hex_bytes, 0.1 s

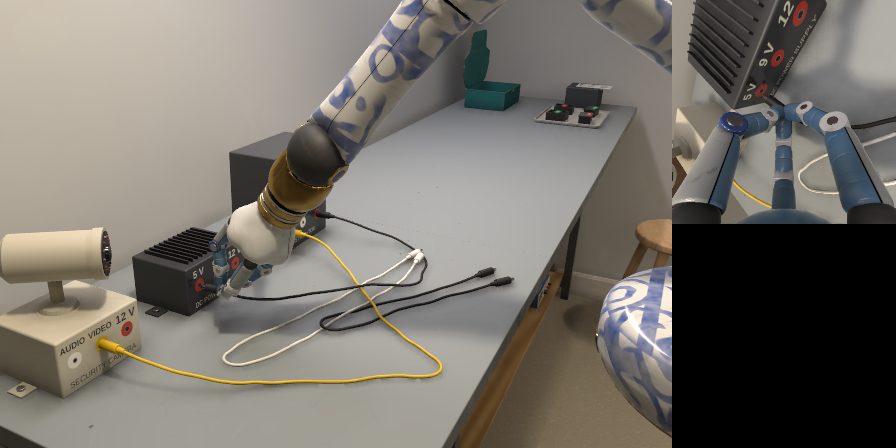R -146 402 805, -51 81 28, 71 58 -39, 0, tips 0 -6 145, 7 3 146, -6 3 146. Base. Camera 455, 0 36 93, 100 -1 0

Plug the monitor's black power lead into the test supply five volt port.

7FE7EF7FD8357F27F4F0B800800800800800800800800800800800800
